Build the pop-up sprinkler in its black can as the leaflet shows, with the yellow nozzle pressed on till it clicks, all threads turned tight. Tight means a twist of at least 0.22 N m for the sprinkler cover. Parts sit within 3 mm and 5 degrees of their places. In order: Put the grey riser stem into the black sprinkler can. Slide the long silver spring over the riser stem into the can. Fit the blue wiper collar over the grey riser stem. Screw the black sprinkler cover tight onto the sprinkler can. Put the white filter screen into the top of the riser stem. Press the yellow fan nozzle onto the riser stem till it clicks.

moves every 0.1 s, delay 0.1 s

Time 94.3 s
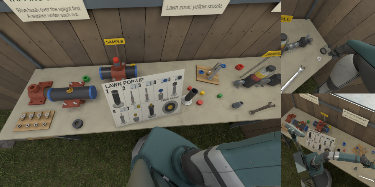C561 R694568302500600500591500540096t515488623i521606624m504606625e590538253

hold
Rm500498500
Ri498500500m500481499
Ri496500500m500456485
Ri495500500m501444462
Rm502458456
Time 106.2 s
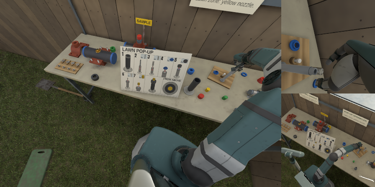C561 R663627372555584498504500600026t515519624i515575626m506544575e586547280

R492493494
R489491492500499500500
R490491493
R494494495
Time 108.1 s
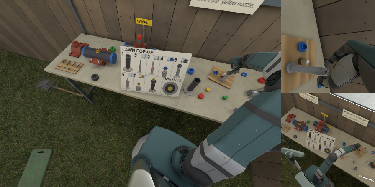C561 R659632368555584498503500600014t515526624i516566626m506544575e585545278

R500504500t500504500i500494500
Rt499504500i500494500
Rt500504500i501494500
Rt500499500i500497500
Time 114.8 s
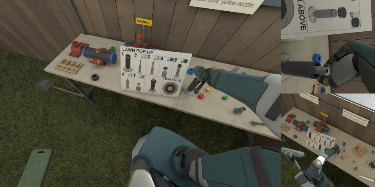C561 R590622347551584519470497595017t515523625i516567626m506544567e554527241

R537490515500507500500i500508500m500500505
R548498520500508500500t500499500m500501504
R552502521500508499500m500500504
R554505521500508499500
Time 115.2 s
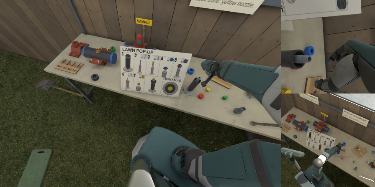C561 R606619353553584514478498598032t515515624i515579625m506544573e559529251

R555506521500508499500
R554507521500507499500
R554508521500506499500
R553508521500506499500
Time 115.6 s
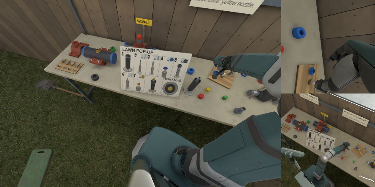C561 R628621362555583507489499599031t515515625i515579625m506543574e569534265

R553508521500505499500
R553509520500505498500
R553509520500505498500
R553509521500505499500
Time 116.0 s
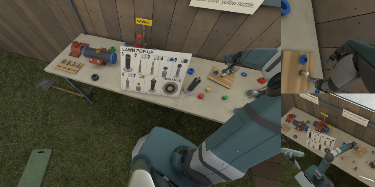C561 R650625371556583502497500600031t515515625i515579625m506543574e581543277

R553509521500504499500
R551510520500504498500
R547509519501503498500
R537507515501502499500
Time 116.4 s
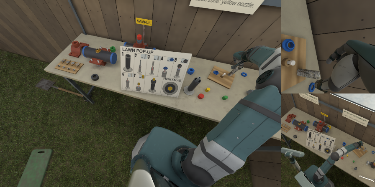C561 R671629380557582498503500600031t515515625i515579625m506543574e593557287

R526505510500502499500
R514502505
hold
hold
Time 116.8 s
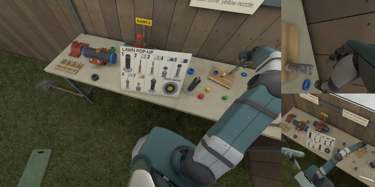C561 R681631383557582497505500600031t515515625i515579625m506543574e597564290

hold
R499507500t500505500i500495500
R498513499
R497517499500500500500t500505500i500495500
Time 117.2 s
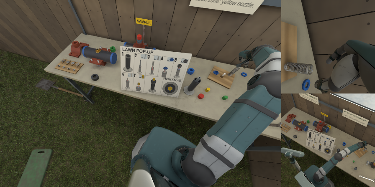C561 R681632383557582497505500600028t515517625i515576626m506543574e598564290

R497517499t500505500i500495500
R498516499t500504500i500495500
R499512500t500505500i500495500
R499507500t500505500i500495500
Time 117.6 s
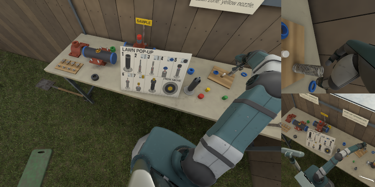C561 R680640383557582497505500600019t515523625i515570626m506543574e598566291

R499504500t500505500i500495500
Rt500505500i500495500
Rt500505500i500494500
Rt500502499i500498499
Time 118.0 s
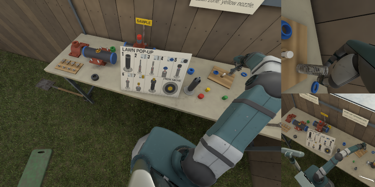C561 R680641383557582497505500600013t515526625i515566626m507543574e598566291

Rt500506498i500494498m500500499
Rt501510497i501491497m500500497
Rt501511497i502490497
Ri502489497m500500497
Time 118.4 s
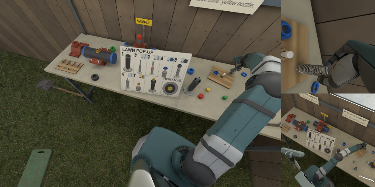C561 R680641383557582497505500600011t515528624i515565625m507543573e598566291

Rm500500497
R500498500m500500497
R500490500m500500497
R500481499
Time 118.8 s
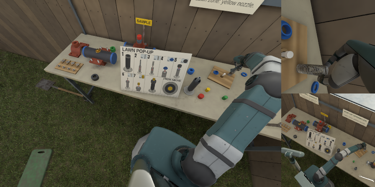C561 R680640383557582497505500600011t516528624i516564625m507543569e598565291

R498473499m500500497
R494470497500499500500
R480471492500498500500m500500497
R467474486500497500500
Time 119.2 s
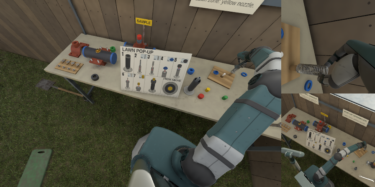C561 R678629382557582498504500600011t515528624i516564625m507543566e594558287

R458477483500497500500m500501498
R456480482500496501500
R455481481500496501500
R454482481500496500500
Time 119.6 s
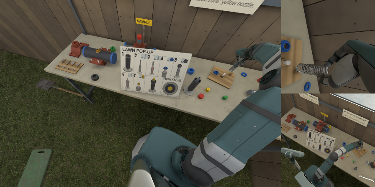C561 R660620375558582501499499600012t516528624i516564625m507544564e582544277

R454483481499495501500
R454484482499495501500
R454484482499495501500
R453484481500495501500
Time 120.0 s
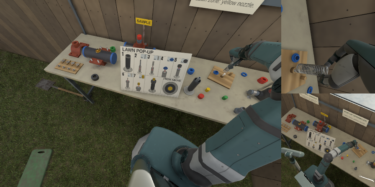C561 R641612367558582505492500600012t516528624i516564625m507544564e570534265

R453484481500494501500
R453485481499494500500
R453486482499493501500
R453486482500493501500
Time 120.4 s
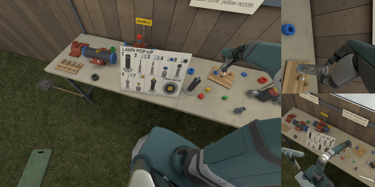C561 R621606359557582510483500599012t516528624i516564625m507544564e560529251

R452486482500493501500
R452487481499492501500
R454488482499492500500
R458490484500492500500
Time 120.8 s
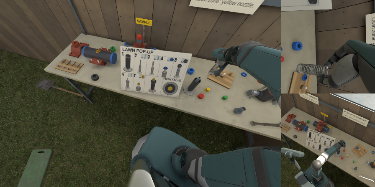C561 R600599350555581517471500596012t516528624i516564625m507544564e552527236

R467495488500494501500
R477498493499496501500
R488500497
hold
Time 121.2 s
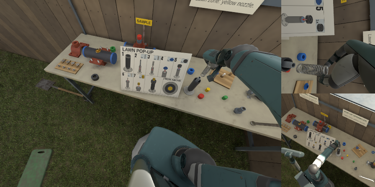C561 R590598347554582520465500594012t516528624i516564625m507544564e550527229

hold
R499500501500500500500
R500501500
R501504500501501501500
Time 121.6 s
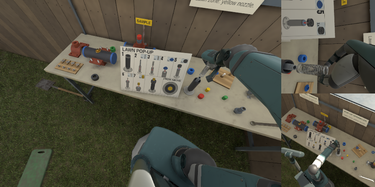C561 R589598346554582520465500594012t516528624i516564625m507544564e550527229

R502508500
R502511500501501501500
R501512500
R500512500
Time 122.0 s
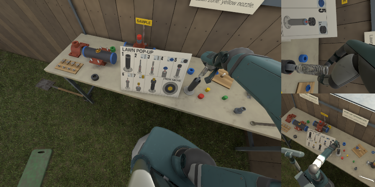C561 R590602346553582520467498594012t516528624i516564625m507544564e550527230

R500512500
R500512500
R500513499
R500513500
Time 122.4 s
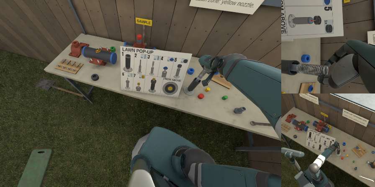C561 R590607346553582520467498594012t516528624i516564625m507544564e551527232

R500513500
R500516500
R500520500
R500525500
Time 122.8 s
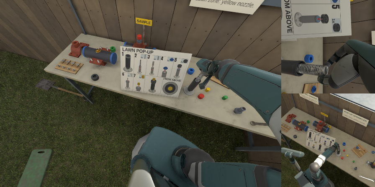C561 R590614346553582520467498594012t516528624i516564625m507544564e552527236

R500528499
R500524500
R500519500
R500512500501500500500
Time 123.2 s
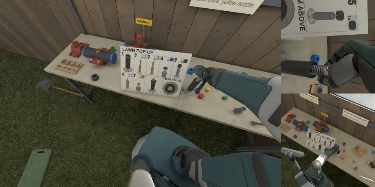C561 R590624346553582520467498594012t516528624i516564625m507544564e554527242

R500508499
hold
R500501500
hold
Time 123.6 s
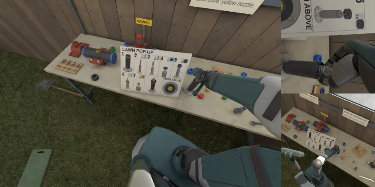C561 R590627346553582521467498594012t516528624i515564625m507544564e554527243

hold
R500499500t500507499i501492498m500501499
R500498500t500502499i500497499m500500499
R500497500t500499500i500501500m500499500
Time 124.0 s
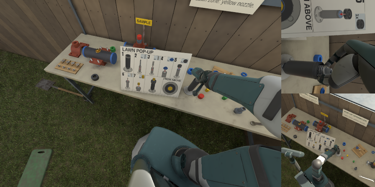C561 R590627346553582521467498594013t515527624i515565625m507545563e554527243

R500495500t500497500i500503500m500499501
R500488500t500495500i500505500
R502482501t500487500i500514500m500500505
R514486509500503500500t500490500i500511500m500500506
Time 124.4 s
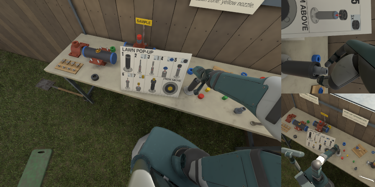C561 R590622347553582521467498594021t515521624i515571625m507544565e553527240

R528494519499505500500m500499507
R538506526499506500500m499500506
R542512528500507500500
R543516528500507500500
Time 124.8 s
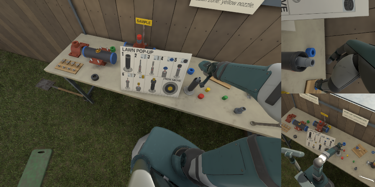C561 R604623356554583515475498597031t515515624i515578625m506543573e559529253

R543518528500506500500m500500501
R544519528500505500500
R544520527500505500500
R543520527500505500500m500500501
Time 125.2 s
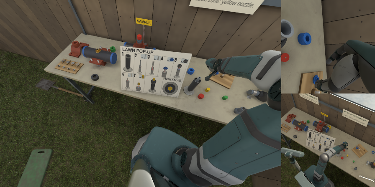C561 R622631368555583510483499599031t515514624i515578625m506543574e569536269

R542520527500504500500
R542521528500504499500
R542521527500504499500
R541520526501504500500
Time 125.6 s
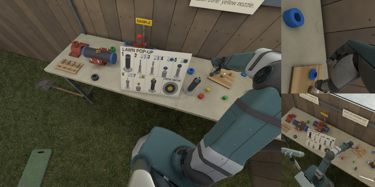C561 R640640379555583506489500599031t515514624i515578625m506543574e580547283

R537519524501503500500
R529515519500502499500
R520510513500501499500
R510505507
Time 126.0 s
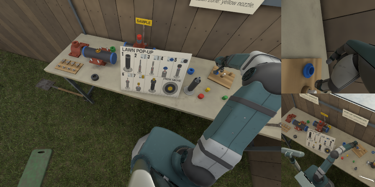C561 R652646387555583504493500600031t515514624i515578625m506543574e587557291

hold
R500500500
hold
R500501500t500505500i500495500
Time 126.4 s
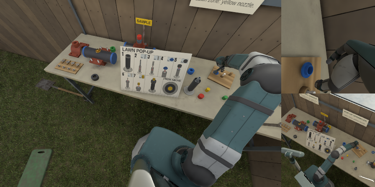C561 R653646388556583504493500600031t515514624i515578625m506543574e588558292

R500506500
R499511499t500505500
R499516499t500504500i500495500
R499517499t500504500
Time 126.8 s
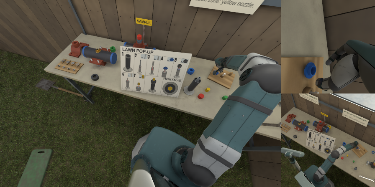C561 R653650388556583504493500600024t515520624i515573625m506543574e588560293

R499516500i500495500
R499512500t500504500i500495500
R500507500t500504500i500495500
R500503500t500504500i500495500
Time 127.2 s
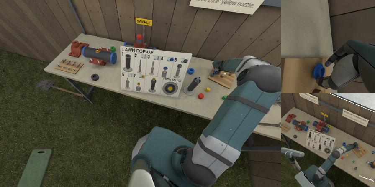C561 R653656388556583504493500600017t515524624i516567625m506543574e589562294

R500501500t500504500i500495500
Rt500504500i500495500
Rt500501500i500497500
Rt500503499i500496499m500500499
Rt501507498i501493497m500500497
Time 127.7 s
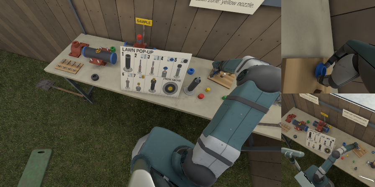C561 R653656388556583504493500600013t515526625i516564626m506543574e589562295

Rt500511497i501490496
Ri501491497m500500497
Ri501490498m500500497
R500499500t501510498m500500497
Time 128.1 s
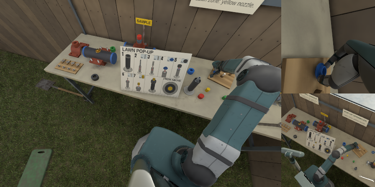C561 R653656388556583504493500600011t515527624i515563625m506544571e589562295

R498491499i502489497m500500497
R495481496
R484473489500499500500t502510498m500500497
R472471482500498500500
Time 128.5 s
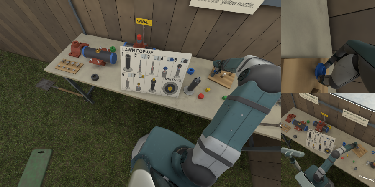C561 R651651386556583504493500600011t515527624i516562625m506544568e586557291

R464470477500497500500i501491497m500500497
R461471475500497500500
R460473474499496501500m500500497
R459474473499496501500
